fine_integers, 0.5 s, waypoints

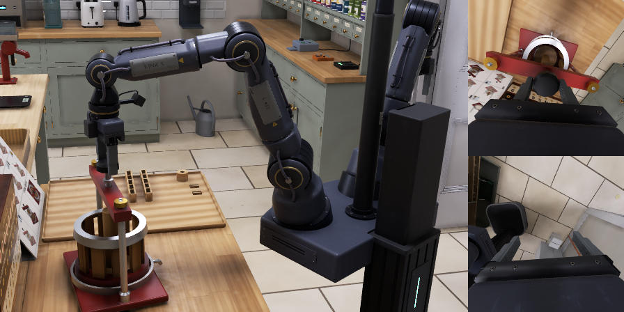R 182 -566 1166, 0 0 -100, 0 -100 0, 110. L 277 596 1168, 0 0 -100, -98 18 0, 53. Base. Camera -883 1291 1704, 68 -64 -36, -68 -73 3
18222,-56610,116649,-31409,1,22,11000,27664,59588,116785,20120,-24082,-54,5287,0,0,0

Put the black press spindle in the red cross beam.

18229,-56664,116621,-31404,0,32,11000,27697,59460,116739,18387,-25424,-59,6558,-2,1,-1
